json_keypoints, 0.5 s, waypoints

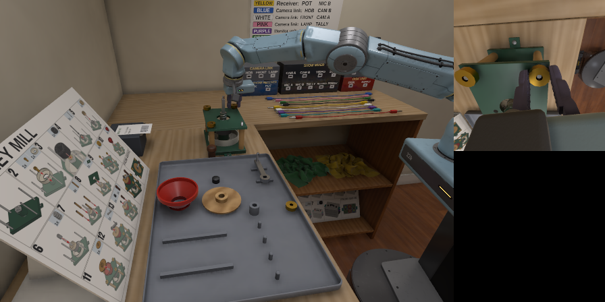R 778 -198 118, 9 -21 -97, -92 -39 0, 25. Camera 710 713 451, 8 -86 -50, -100 -9 0
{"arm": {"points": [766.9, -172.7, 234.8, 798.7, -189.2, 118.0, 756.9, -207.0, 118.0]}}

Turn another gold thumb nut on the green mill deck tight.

{"arm": {"points": [766.9, -172.6, 234.8, 803.3, -186.8, 118.0, 752.1, -208.9, 118.0]}}
